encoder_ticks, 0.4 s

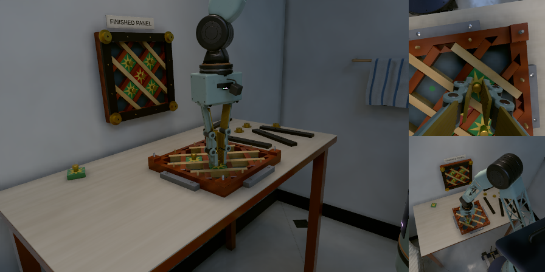R joints -26 31 124 0 25 42, 586 267 57, 0 0 -100, 28 96 0, 16. Torso joints 23. Base. Camera 92 876 359, 64 -71 -29, -75 -66 -3
1756,2405,3455,2046,2331,2523,16,23,0,0,2048

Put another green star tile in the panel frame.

1756,2407,3457,2046,2326,2524,0,23,0,0,2048
